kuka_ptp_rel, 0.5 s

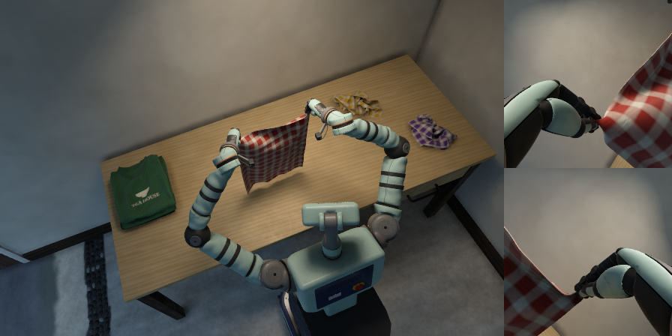R joints 124 64 -49 95 98 -103 81, 571 -132 1302, 52 9 -85, 84 14 53, 0, tips 10 39 105, 18 40 105, 3 42 107. L joints 124 72 -51 91 112 -89 58, 562 161 1303, 43 -19 -88, -81 35 -47, 0, tips 11 -38 104, 19 -42 105, 4 -37 105. Torso joints 149. Base. Camera -209 297 2394, 50 -11 -86, -36 -93 -9

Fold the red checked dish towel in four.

R: PTP_REL {A1 -3.17, A2 -8.42, A3 0.89, A4 -16.62, A5 -12.63, A6 11.17, A7 -14.29}
L: PTP_REL {A1 -2.95, A2 -10.03, A3 1.20, A4 -18.02, A5 -8.79, A6 7.87, A7 -14.07}
